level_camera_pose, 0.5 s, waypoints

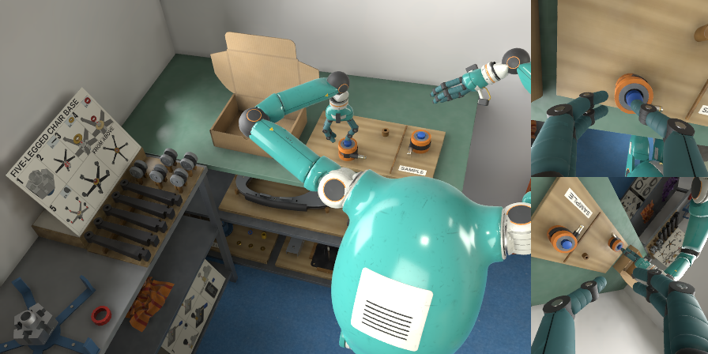R 396 1138 1294, -78 61 17, -60 -64 -48, 36, tips 0 -27 146, 12 26 146, -12 26 147. L 94 1327 1357, 1 100 0, 98 -1 -21, 31, tips 0 24 145, 12 -24 146, -12 -23 146. Base. Camera 1431, -9 74 67, 99 12 0
R599784573422561517440436452036t500500500i500500500m500500500 L524832589501600500598499479031t500500500i500500500m500500500 B500500500

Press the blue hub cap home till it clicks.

R599784573422561517440436452037 L523836589501600500598499479031
